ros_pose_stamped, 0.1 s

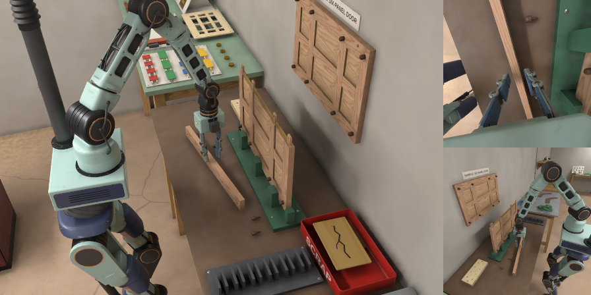R 403 174 851, -1 -3 -100, 97 23 -1, 38. Base. Camera 199 -1180 1953, 14 77 -62, 98 -21 -5
pose: {position: {x: 0.4027, y: 0.1743, z: 0.8510}, orientation: {x: 0.622, y: 0.783, z: -0.013, w: 0.005}}
gripper: {position: 0.0380}
base: {forward: 0.0000, left: 0.0000, turn_left: 0.000}

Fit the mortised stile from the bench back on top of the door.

pose: {position: {x: 0.4018, y: 0.1738, z: 0.8280}, orientation: {x: 0.621, y: 0.783, z: -0.010, w: 0.004}}
base: {forward: -0.0001, left: 0.0000, turn_left: 0.000}
